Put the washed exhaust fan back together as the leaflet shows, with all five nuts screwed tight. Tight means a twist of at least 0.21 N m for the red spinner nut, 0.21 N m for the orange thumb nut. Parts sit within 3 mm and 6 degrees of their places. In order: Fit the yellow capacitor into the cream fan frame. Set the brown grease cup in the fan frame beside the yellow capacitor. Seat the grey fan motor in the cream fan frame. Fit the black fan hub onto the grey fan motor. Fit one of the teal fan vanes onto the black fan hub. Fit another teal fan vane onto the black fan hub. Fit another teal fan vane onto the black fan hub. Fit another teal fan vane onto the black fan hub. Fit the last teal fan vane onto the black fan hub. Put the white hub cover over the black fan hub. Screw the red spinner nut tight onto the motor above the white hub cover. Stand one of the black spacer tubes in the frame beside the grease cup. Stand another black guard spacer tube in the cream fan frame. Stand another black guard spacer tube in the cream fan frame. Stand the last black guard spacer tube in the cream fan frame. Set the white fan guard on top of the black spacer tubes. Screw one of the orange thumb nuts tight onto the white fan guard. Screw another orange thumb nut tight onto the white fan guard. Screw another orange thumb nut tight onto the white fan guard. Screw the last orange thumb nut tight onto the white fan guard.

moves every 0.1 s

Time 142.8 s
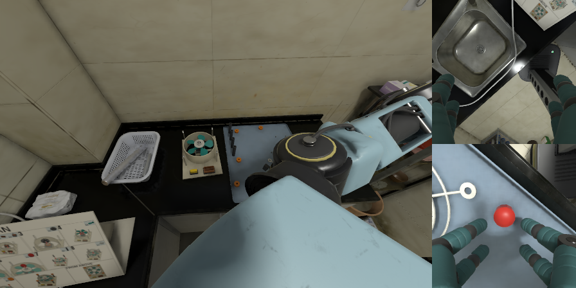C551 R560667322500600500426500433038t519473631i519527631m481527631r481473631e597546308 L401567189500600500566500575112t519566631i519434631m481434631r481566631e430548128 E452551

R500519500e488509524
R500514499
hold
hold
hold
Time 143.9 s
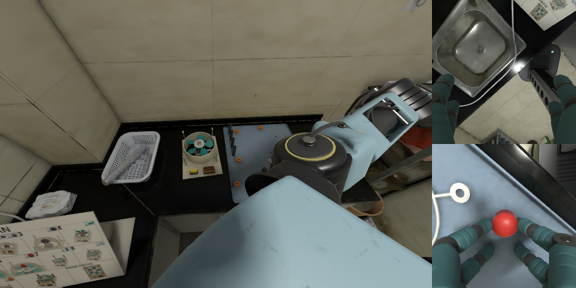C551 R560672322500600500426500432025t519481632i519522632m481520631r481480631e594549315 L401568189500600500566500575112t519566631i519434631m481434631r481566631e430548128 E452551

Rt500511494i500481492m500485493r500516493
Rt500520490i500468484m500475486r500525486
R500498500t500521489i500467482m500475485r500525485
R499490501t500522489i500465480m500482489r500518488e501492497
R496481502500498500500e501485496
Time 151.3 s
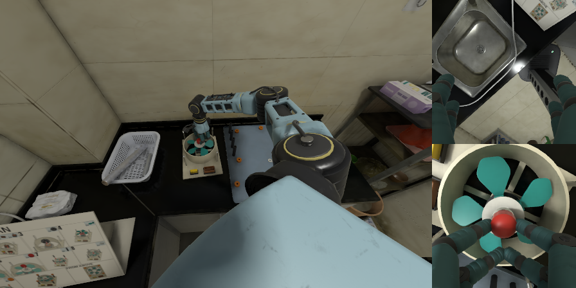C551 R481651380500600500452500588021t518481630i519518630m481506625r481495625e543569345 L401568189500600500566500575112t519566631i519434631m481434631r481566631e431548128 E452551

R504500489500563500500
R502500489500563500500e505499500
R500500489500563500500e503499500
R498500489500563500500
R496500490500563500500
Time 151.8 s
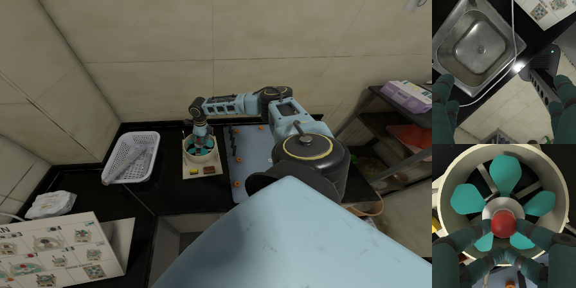C551 R481651376500600500544500590021t518481630i519518630m481506625r481495625e546569344 L401567189500600500566500575112t519566631i519434631m481434631r481566631e431548128 E452551

R494500491500564500500
R491500492500564500500e493502500
R490500494500562500500
R492500497500553500500
R495500499500541500500
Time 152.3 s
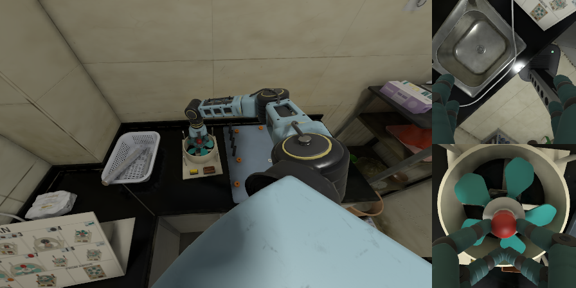C551 R478651373500600500597500525021t518481630i519518630m481506625r481495625e543571344 L401568189500600500566500575112t519566631i519434631m481434631r481566631e431548127 E452551

R497500499500524500500
hold
R501500499500503501500
hold
hold
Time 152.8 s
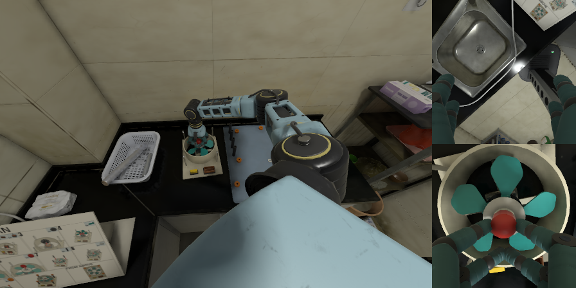C551 R476652373500600500600500497021t518481630i519518630m481506625r481495625e543571344 L401568189500600500566500575112t519566631i519434631m481434631r481566631e431548127 E452551

Rt500517494i500473486m500486492r500514492
Rt500506499i500490497m500495498r500505498
Rt500499500i500501500m500501500r500499500
Rt500497500i500503500m500503500r500497500
Rt500496500i500505500m500505500r500495500
Rt500492500i500508500m500513503r500486503
Ri500506500m500515504r500484504
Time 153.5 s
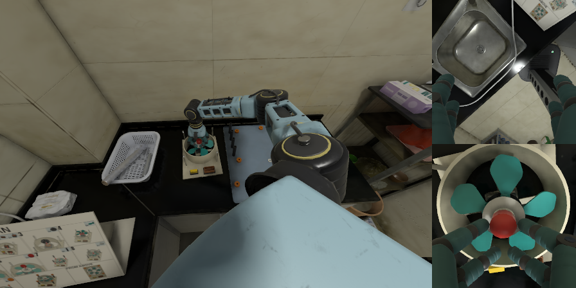C551 R477652373500600500600500497036t518473631i519525631m481515627r481486628e543571344 L401568189500600500566500575112t519566631i519434631m481434631r481566631e431548127 E452551

Rt500497500m500514504r500486504
R501499500500498500500r500491502
R502497500500490500500m500506501r500494501
R504495500500478500500i500500501m500503501
R506494501500462500500m500502501
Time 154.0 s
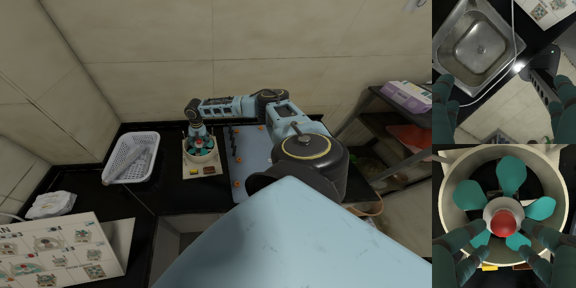C551 R477651373500600500599500513039t518472631i519528631m481527631r481473630e544571344 L401568189500600500566500575112t519566631i519434631m481434631r481566631e431548127 E452551

R508494502500449500500
R509496504500441500500e505494501
R509497506500439500500e502494502
R507498507500438500500e501496501
R506499508500438500500e500497501
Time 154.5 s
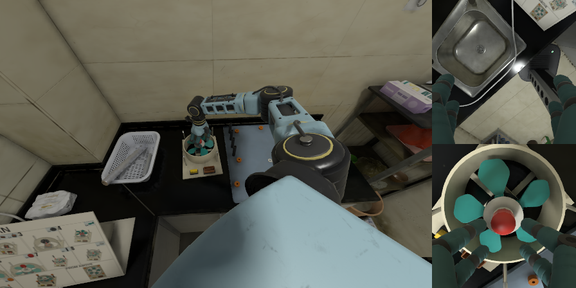C551 R480649375500600500552500585039t518472631i519528631m481527631r481473631e546569345 L401567189500600500566500575112t519566631i519434631m481434631r481566631e430548127 E452551

R504499508500438500500
R503499509500438500500
R501499509500438500500
R499500509500437500500
R497500508500437500500
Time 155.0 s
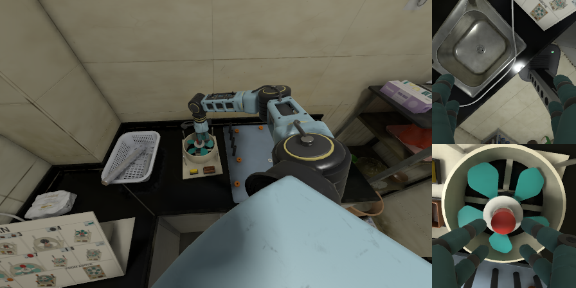C551 R481649379500600500470500595039t518472631i519528631m481527631r481473631e544568345 L401567189500600500566500575112t519566631i519434631m481434631r481566631e430548128 E452551

R495500507501437500500e490499501
R494499506501438501500e490497502
R493499505500438500500
R492499504500438500500
R492500502500438500500
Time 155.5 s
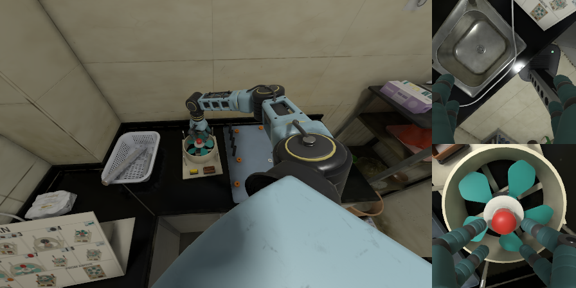C551 R478649382500600500405500531039t518472631i519528631m481527631r481473631e540568345 L401567189500600500566500575112t519566631i519434631m481434631r481566631e430548127 E452551

R491500500500438500500
R491499498501438500500
R492499496501438500500
R492499495500438500500e493498500
R494500493500437500500e494497501
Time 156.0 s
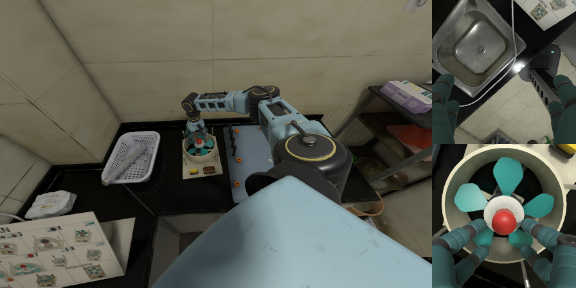C551 R474649381500600500425500434039t518472631i519528631m481527631r481473631e537569345 L401567189500600500566500575112t519566631i519434631m481434631r481566631e431548127 E452551

R495499492500437500500
R496499491500438500500
R498500490500438500500
R500501490500438500500
R502503490500439500500
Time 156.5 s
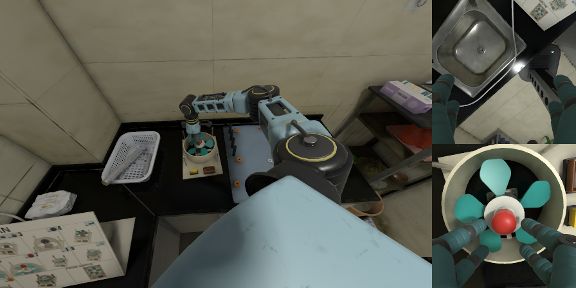C551 R472650377500600500510500401039t518472631i519528631m481527631r481473631e537569345 L401568189500600500566500575112t519566631i519434631m481434631r481566631e431548127 E452551

R502503492500448500500e503498500
R503503494500460500500e501497501
R502502496500476501500
hold
hold
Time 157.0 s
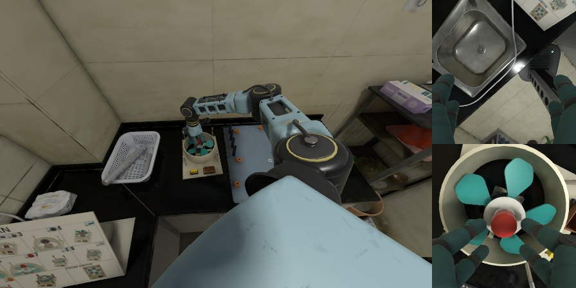C551 R473651375500600500553500415039t518472631i519528631m481527631r481473631e538568345 L401567189500600500566500575112t519566631i519434631m481434631r481566631e431548127 E452551

R501499500500500500500
hold
Rt500505501i500493500m500494500r500505501
Rt500512501i500487500m500488500r500511501
Rt500512500m500488500r500511500
Rt500504498i500494498m500494498r500505498
Rt500510495i500481492m500484493r500515493
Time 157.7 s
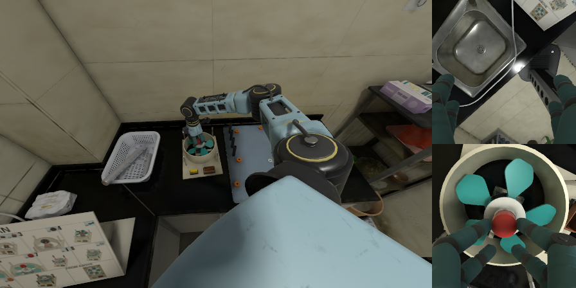C551 R473651376500600500553500415025t518480632i519521632m481516631r481483631e538568345 L401567189500600500566500575112t519566631i519434631m481434631r481566631e431548127 E452551

Rt500519490i500468483m500474485r500526486
R500499499500502500500t500523489i500464479m500472483r500528483
R499498500500511500500t500525488i500462478m500479487r500522487
R499498501500522500500t500524489m500480488
R498498504500538500500r500520488
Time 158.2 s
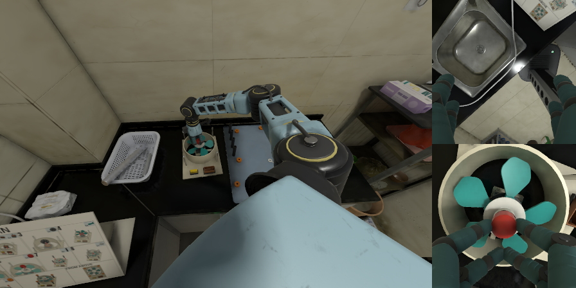C551 R472651376500600500543500410021t518481630i519519631m481505625r481494626e537568345 L401567188500600500566500575112t519566631i519434631m481434631r481566631e431548127 E452551

R498498507500551500500
R499499509500559500500
R501498510501562500500
R503498509501562500500e497501500
R505499509500562500500e498500500
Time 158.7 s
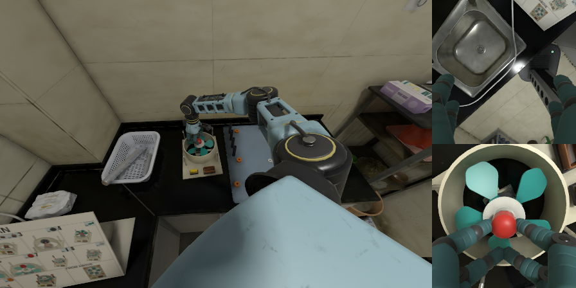C551 R472651379500600500461500408021t518481630i519519631m481505626r481494626e536570345 L401567189500600500566500575112t519566631i519434631m481434631r481566631e431548127 E452551

R507499508500562500500e499498501
R508499507500563500500
R509499505500563500500
R510499503500563500500
R511499501500562500500
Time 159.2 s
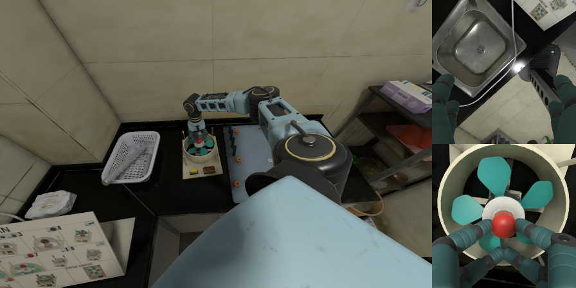C551 R475651382500600500402500478021t518481630i519519631m481505626r481494626e537569345 L401567189500600500566500575112t519566631i519434631m481434631r481566631e430548127 E452551

R511499499500562500500
R511499497500562500500e508496501
R510499496500563500500e509497500
R510499494499563500500e509498500
R508499493499563500500e509500499
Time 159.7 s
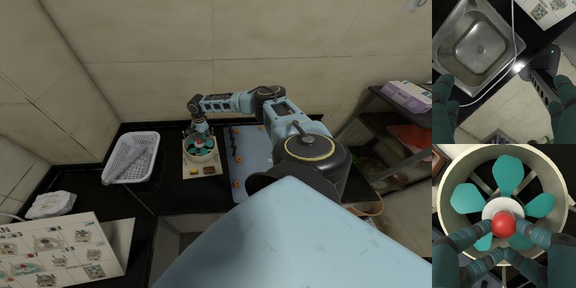C551 R479651381500600500425500567021t518481630i519519631m481505626r481494626e542569345 L401567189500600500566500575112t519566631i519434631m481434631r481566631e431548127 E452551

R507499491500562500500e509499499
R505499490500562500500
R503499489500562500500
R502499490500563501500
R500499490500563501500
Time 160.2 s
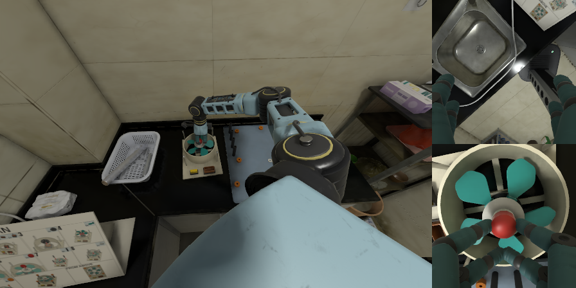C551 R481651377500600500510500599021t518481630i519519631m481505626r481494626e545569344 L401568189500600500566500575112t519566631i519434631m481434631r481566631e431548127 E452551

R498499490500563501500
R495499491500562500500e498501500
R494498492500562500500e495500501
R492498493500563500500e493501501
R490498495500561500500e492502500
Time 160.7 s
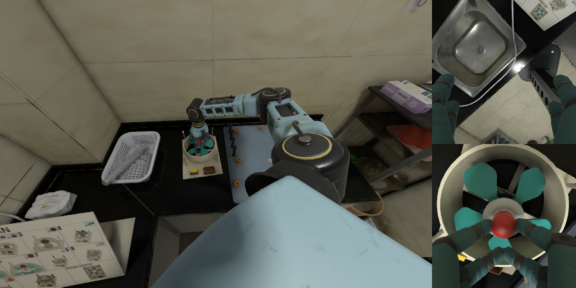C551 R479651374500600500582500558021t518481630i519519631m481505626r481494626e545570344 L401568189500600500566500575112t519566631i519434631m481434631r481566631e431548127 E452551

R492498497500552500500
R495498498500540501500
R498498499500524501500
hold
R500498499500504500500
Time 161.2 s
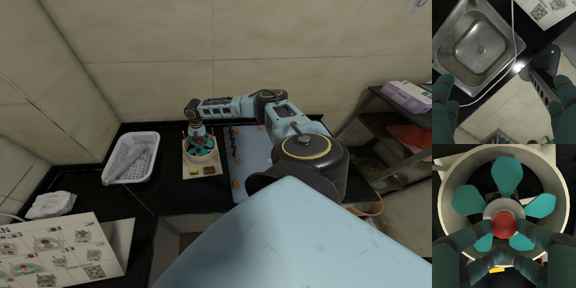C551 R476652373500600500600500496021t518481630i519519631m481505626r481494626e543571344 L401568188500600500566500575112t519566631i519434631m481434631r481566631e431548127 E452551

hold
hold
Rt500518493i500470485m500484491r500516491
Rt500506498i500489496m500495497r500506497
Rt500499500i500501500m500501500r500499500
Rt500497500i500503500m500503500r500497500
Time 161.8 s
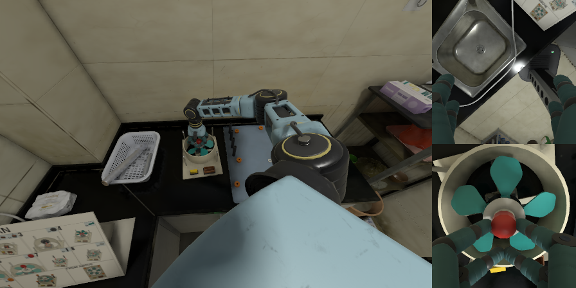C551 R476651373500600499600500495024t518480630i519520631m481506626r481493626e543571344 L401568189500600500566500575112t519566631i519434631m481434631r481566631e431548127 E452551

Rt500496500i500505500m500504500r500495500
Rt500492500i500508500m500515503r500486503
Rm500516504r500485504
R501500500t500497501i500503500m500515504r500486504
R501500500500498500500m500509502
